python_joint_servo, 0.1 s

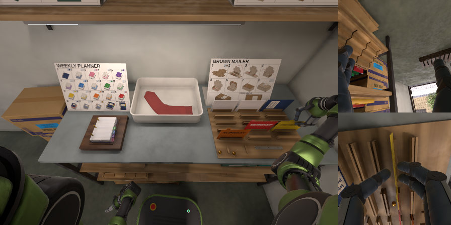R joints 45 42 76 30 -90 137, 574 -637 916, -1 1 -100, -100 -10 1, 11, tips 0 -15 145, 12 13 147, -12 13 147. L joints 2 -22 69 -42 -88 -1, 159 365 461, 9 49 -87, -89 43 16, 126, tips 0 75 145, 12 -74 147, -12 -74 147. Torso joints 524. Base. Head 6 53. Camera 106 5 1522, 60 6 -80, 10 -100 0
right.servo_j([0.785, 0.733, 1.329, 0.520, -1.578, 2.395])
right.gripper.move(0.011)
right.move_thumb(0.000, -0.015, 0.145)
right.move_index(0.012, 0.013, 0.147)
right.move_middle(-0.012, 0.013, 0.147)
left.servo_j([0.029, -0.378, 1.199, -0.736, -1.539, -0.023])
left.gripper.move(0.126)
left.move_thumb(0.000, 0.075, 0.145)
left.move_index(0.012, -0.074, 0.147)
left.move_middle(-0.012, -0.074, 0.147)
torso.move(0.524)
base.move(0.000, 0.000, 0.000)
head.move(0.099, 0.919)

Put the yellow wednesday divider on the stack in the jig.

right.servo_j([0.785, 0.718, 1.336, 0.517, -1.557, 2.392])
right.gripper.move(0.002)
right.move_thumb(0.000, -0.011, 0.145)
right.move_index(0.012, 0.008, 0.147)
right.move_middle(-0.012, 0.008, 0.147)
head.move(0.097, 0.919)
